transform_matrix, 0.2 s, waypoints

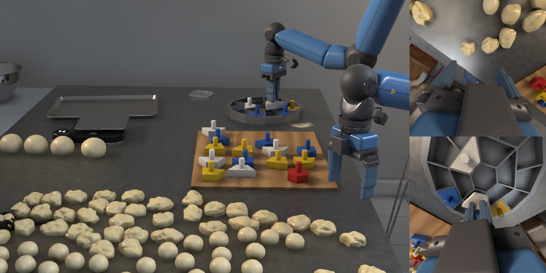R 249 -611 79, 1 1 -100, -91 -41 -1, 14. L 591 178 122, 0 0 -100, 0 -100 0, 94. Base. Camera 1429 1078 644, -45 -83 -33, -88 47 0
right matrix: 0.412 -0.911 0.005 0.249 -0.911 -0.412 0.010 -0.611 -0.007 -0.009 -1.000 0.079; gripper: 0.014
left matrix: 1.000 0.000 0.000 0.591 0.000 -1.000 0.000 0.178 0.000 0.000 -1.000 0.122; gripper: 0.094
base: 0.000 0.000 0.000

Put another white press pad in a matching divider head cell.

right matrix: 0.413 -0.911 0.006 0.250 -0.911 -0.413 0.007 -0.612 -0.004 -0.009 -1.000 0.075; gripper: 0.007
